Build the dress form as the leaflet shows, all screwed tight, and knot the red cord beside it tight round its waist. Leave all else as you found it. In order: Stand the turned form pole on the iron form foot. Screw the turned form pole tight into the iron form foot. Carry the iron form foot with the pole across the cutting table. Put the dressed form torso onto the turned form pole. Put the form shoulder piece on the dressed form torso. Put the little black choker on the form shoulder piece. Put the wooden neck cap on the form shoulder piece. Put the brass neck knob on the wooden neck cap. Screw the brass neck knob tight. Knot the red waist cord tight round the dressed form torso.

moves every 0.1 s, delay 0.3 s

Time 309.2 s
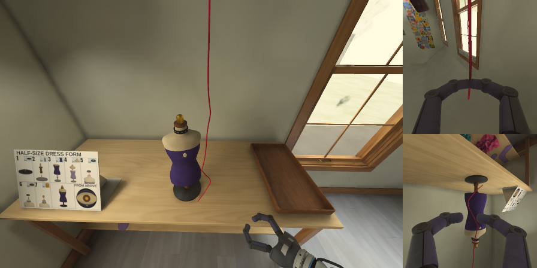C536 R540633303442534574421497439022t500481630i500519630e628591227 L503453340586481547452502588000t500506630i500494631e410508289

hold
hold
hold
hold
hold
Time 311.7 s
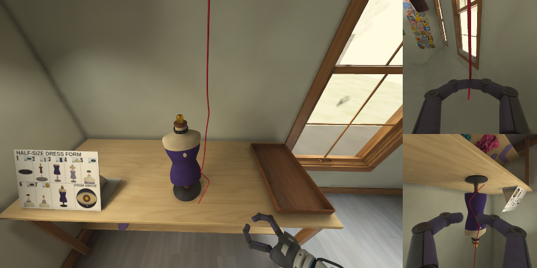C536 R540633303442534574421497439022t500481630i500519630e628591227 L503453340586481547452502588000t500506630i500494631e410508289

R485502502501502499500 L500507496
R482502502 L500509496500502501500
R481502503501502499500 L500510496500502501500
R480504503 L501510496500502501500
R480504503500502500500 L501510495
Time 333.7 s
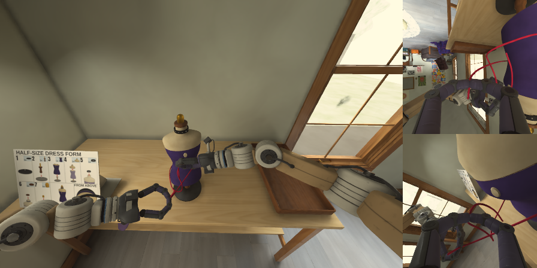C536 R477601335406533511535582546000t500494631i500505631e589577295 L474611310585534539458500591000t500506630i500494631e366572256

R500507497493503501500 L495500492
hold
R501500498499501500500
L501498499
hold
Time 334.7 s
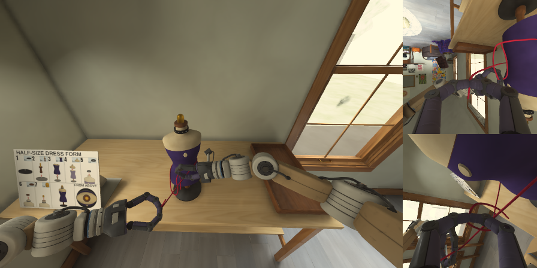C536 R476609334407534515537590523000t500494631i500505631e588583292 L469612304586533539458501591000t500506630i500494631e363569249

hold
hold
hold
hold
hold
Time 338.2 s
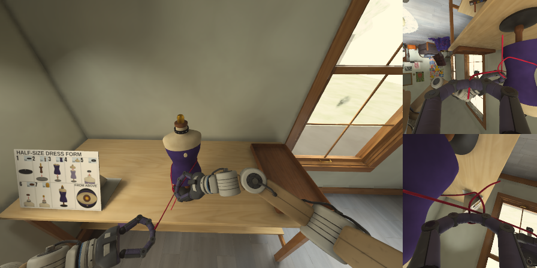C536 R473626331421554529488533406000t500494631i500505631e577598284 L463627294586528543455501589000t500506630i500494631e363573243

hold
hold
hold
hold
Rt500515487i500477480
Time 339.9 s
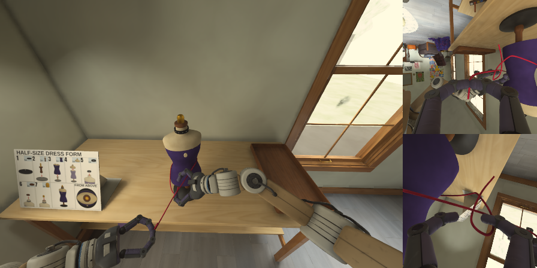C536 R474626331421554529488533406037t500473631i500527630e577598284 L463627294586528543455501589000t500506630i500494631e363573243

hold
hold
hold
hold
hold
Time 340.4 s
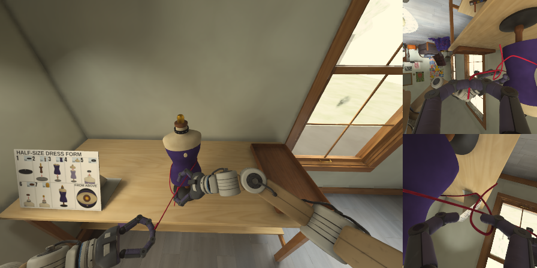C536 R474626331421554529488533406035t500474630i500526631e577598284 L463627294586528543455501589000t500506630i500494631e363573243

hold
hold
R503497498
R506495497
R511492495
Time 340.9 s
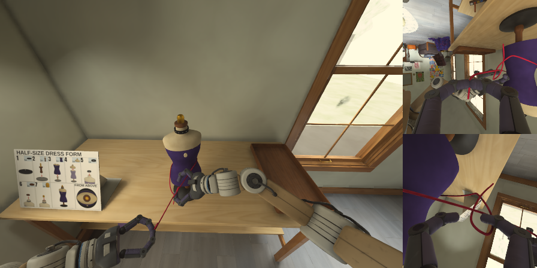C536 R474626331421554529488533406035t500474630i500526631e577598284 L463627294586528543455501589000t500506630i500494631e363573243

R515489493
R518488492
R519488492499500501500
R519494493497500503500
R519505494495499505500
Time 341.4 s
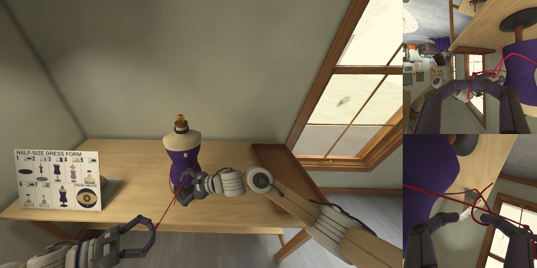C536 R478623330421554529488533406035t500474630i500526631e581598283 L463627294586528543455501589000t500506630i500494631e363573243

R519519494492498509500
R518531494489498512500
R516535495488498514500
R515536496487498514500
R512530496490498511500
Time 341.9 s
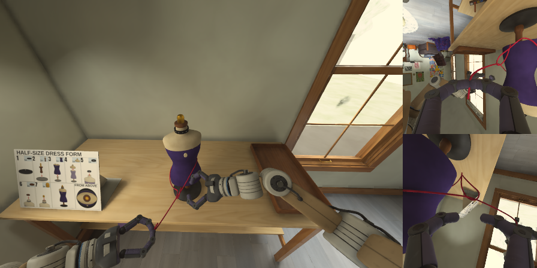C536 R488625326417550524487524404035t500474630i500526631e590600278 L463627294586528543455501589000t500506630i500494631e363573243

R508519497493499507500
R505509498496499504500
R502502498
hold
hold
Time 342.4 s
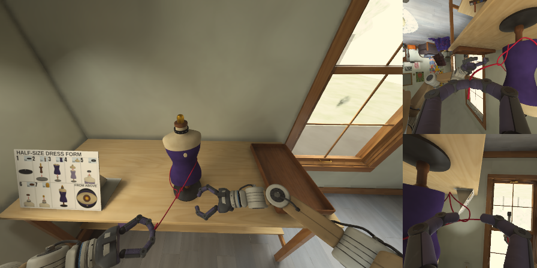C536 R494642324407535512487501401035t500474630i500526631e592604272 L463627294586528543455501589000t500506630i500494631e363573243

hold
hold
hold
hold
R501499499
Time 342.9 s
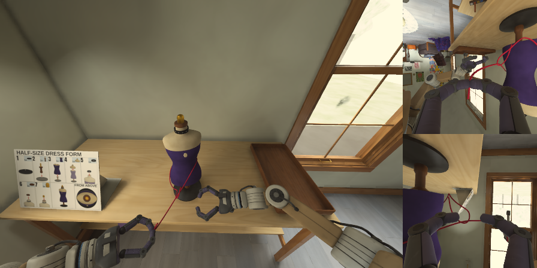C536 R494642324407534511488500401035t500474630i500526631e591604273 L463627294586528543455501589000t500506630i500494631e363573243

hold
hold
hold
hold
hold
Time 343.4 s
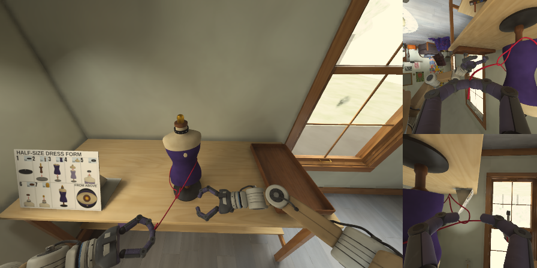C536 R494642324407534511488500401035t500474630i500526631e591604273 L463627294586528543455501589000t500506630i500494631e363573243

hold
hold
hold
hold
hold
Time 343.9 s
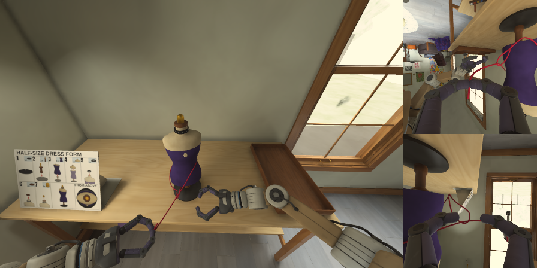C536 R494642324407534511488500401035t500474630i500526631e591604273 L463627294586528543455501589000t500506630i500494631e363573243

hold
hold
hold
R500499500502501500500t500509500i500494500
R498499502504501501500t500510500
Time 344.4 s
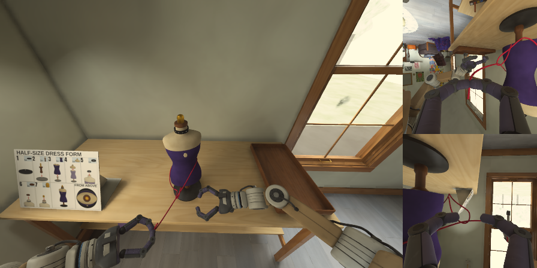C536 R494642324407534511488500401035t500474630i500526631e591604273 L463627294586528543455501589000t500506630i500494631e363573243

R496498505506501502500
R494498508509502503500t500501499i500494499
R493499510511502504500t500499500i500495500
R493499510511502504500t500500499
R492499510512503504500t500498500i500499500
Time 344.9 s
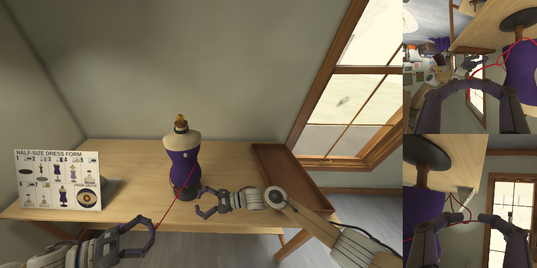C536 R493642326406532514487505401021t500482631i500521631e590605272 L463627294586528543455501589000t500506630i500494631e363573243

R492499510512503504500t500502498i500494497
R492499510512503505500t500502500i500499499
R493499511512503505500t500503499i500496498
R493499509511502504500t500505498i500493497
R493498508510502503500t500500501i500502501
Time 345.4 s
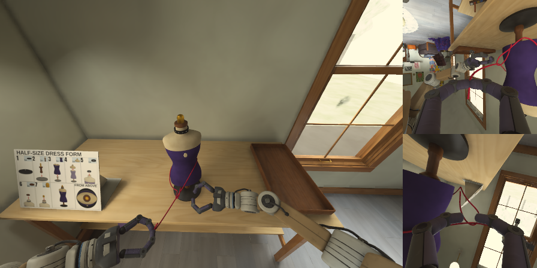C536 R488642332405521523482525405017t500481630i500516630e585606272 L463627294586528543455501589000t500506630i500494631e363573243

R496498506507502502500
R498499503504501501500
R500499501502501501500
hold
hold
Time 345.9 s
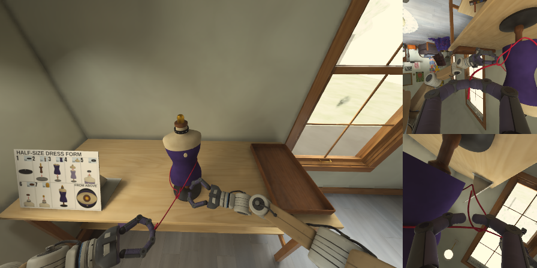C536 R484642337405509530476541412011t500485629i500513629e578607274 L463627294586528543455501589000t500506630i500494631e363573243

hold
R496498500
R491498502
R490499503
R490499503
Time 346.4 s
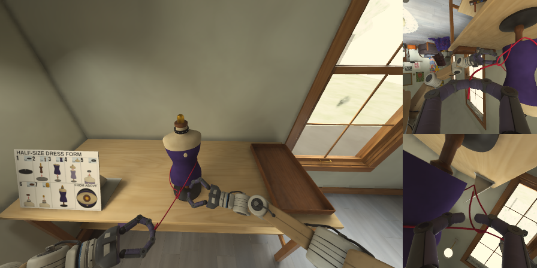C536 R484642338405507531475542413015t500484630i500515630e577607274 L463627294586528543455501589000t500506630i500494631e363573243

R491499503
R491499502
R491499502
R491498502
R495498501
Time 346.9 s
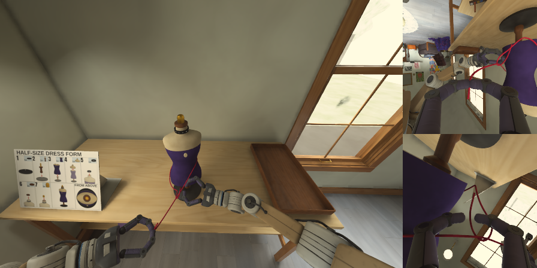C536 R478642340405507531475542413015t500484630i500515630e571605276 L463627294586528543455501589000t500506630i500494631e363573243

hold
hold
hold
R501499499t500505500i500496500
R501499499500500501500
Rt500505500i500495500
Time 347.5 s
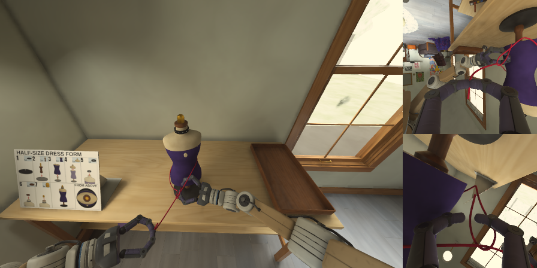C536 R475642341405507531475542413015t500484630i500515630e567604278 L463627294586528543455501589000t500506630i500494631e363573243

Rt500504500i500495500
Rt500503500i500495500
Rt500503500i500495500
Rt500504500i500495500
Rt500504500i500495500
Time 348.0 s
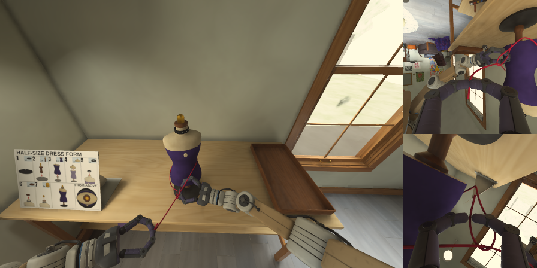C536 R475642341405507531475542413003t500490630i500510630e566604278 L463627294586528543455501589000t500506630i500494631e363573243

Rt500505500i500495500
Rt500501499i500498499
Rt500509493i500486491
Rt500516487i500476481
Rt500521483i500470474
hold
Ri500471475
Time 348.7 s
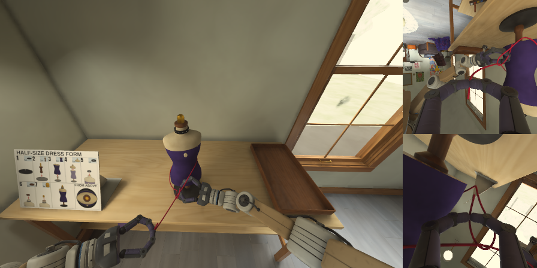C536 R475642341405507531475542413000t500492632i500507632e566604278 L463627294586528543455501589000t500506630i500494631e363573243

Rt500519484
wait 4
R504498497501501499500 L501498499
R508498494501502499500 L501497499
R514499490502504498500 L501496500501500499500
R518499486503505497500 L500495500
R521499484504507497500 L500494500501499499500
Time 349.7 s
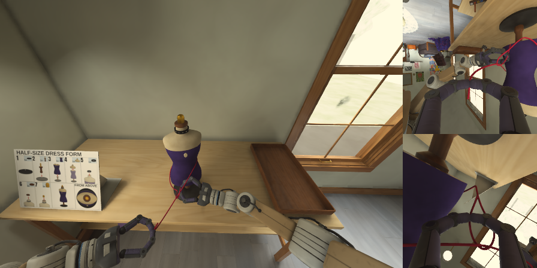C536 R476642341406507532474543413000t500494631i500507631e568604277 L463627294586528543455501589000t500506630i500494631e363573243

R523498483504508496500e523516466 L500493500
R523495484505509495500e521513466 L499492500501499499500
R522492484506509494500 L498490501501499499500
R522488486507509494500 L498488501501499499500
R521485487507509495500 L498487501501499498500
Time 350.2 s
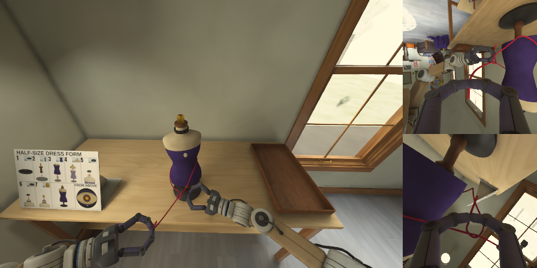C536 R486642334411512544467550420000t500494631i500507631e581612264 L463624295586526544454501589000t500506630i500494631e362572242

R520483487507509494500 L498486501
R519482487508508494500 L497485501501500499500
R518480489508508494500 L497484502501500498500
R517479492507508494500 L497484502501500498500
R516476494506507494500 L496483502502499498500
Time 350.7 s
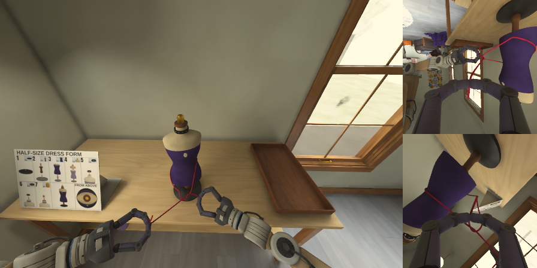C536 R498635327422516560462564433000t500494631i500507631e592615248 L461618296586523546453500588000t500506630i500494631e361569241

R514475495506507494500 L496483503502499498500
R513475495507507494500 L496483503501500498500
R513474496507506494500 L495482503501500498500
R514474497506505495500 L494482502501500498500t500481484i500529474
R515473499506506495500 L494482502501500498500
